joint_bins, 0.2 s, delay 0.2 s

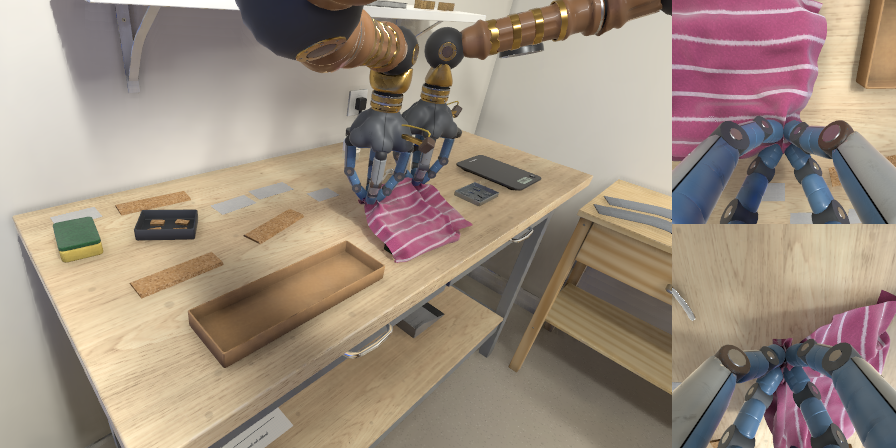R joints 60 71 -113 93 68 -69 -94, 644 -370 992, 0 0 -100, -70 71 0, 6, tips 0 -12 180, 15 1 180, -1 13 180, -15 1 180. L joints -5 58 -83 63 58 -81 23, 640 -204 993, 0 0 -100, -70 72 0, 6, tips 0 12 180, 13 -1 181, 0 -14 181, -14 0 180. Torso joints 619. Base. Camera 161 407 1367, 59 -63 -51, -68 -72 10

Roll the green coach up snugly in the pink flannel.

125 128 131 124 130 127 125 0 128 128 128 128 128 128 128 128 128 128 128 128 127 130 130 124 129 128 125 0 128 128 128 128 128 128 128 128 128 128 128 128 128 128 128 128
